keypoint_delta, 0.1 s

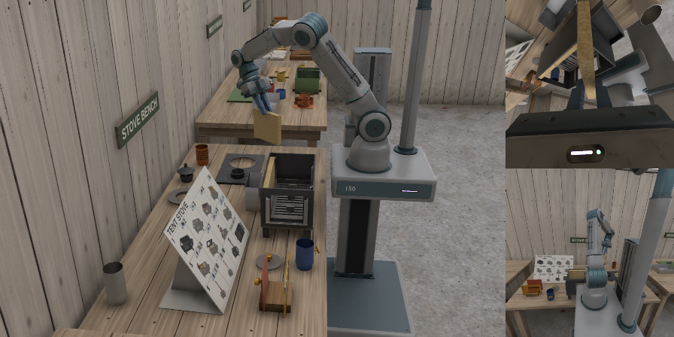R 41 600 1766, 40 82 -41, 72 0 69, 17. Base. Camera 1625, -1 43 90, 100 2 0

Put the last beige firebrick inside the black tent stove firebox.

R524489462541500539508500522
